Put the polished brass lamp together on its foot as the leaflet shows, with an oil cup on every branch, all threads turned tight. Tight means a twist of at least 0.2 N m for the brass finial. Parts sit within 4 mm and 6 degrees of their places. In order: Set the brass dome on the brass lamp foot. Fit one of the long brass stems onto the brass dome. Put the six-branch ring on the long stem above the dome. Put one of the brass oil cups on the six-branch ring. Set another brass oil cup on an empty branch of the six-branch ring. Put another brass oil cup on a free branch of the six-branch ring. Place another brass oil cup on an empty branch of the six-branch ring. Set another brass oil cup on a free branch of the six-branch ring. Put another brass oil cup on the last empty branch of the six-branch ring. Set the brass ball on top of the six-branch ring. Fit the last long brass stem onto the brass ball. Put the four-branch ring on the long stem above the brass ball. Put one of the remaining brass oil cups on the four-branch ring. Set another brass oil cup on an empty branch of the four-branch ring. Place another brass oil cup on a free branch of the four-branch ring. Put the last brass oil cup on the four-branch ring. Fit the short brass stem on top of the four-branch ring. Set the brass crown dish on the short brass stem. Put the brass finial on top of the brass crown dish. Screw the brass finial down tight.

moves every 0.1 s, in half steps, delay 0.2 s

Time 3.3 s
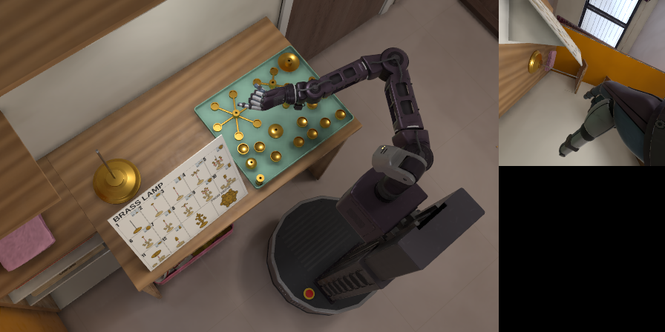C572 R524857430418536545443464426061t513489603i513589604m505537562r491534556l482532550e634840453

R549588507383560474500e518536501
R548578499397560475500e513526500
R551574492410558475500e513522500
R551566490421554476500e516518500
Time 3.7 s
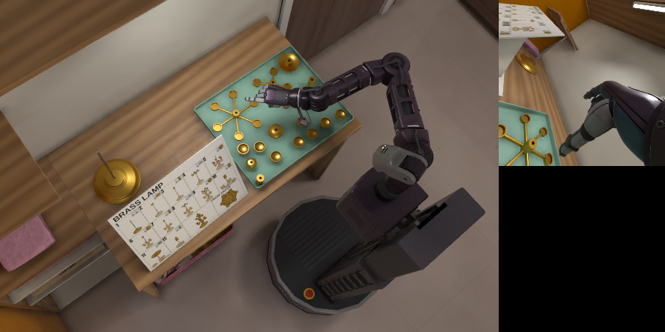C572 R535877433446583518417445504061t513489603i513589604m505537562r491534556l482532550e638847453

R550558488433548477500e514518499
R544548488445542480500e512516498
R538538487459536482500e510512500
R531530488469530484500e504508499
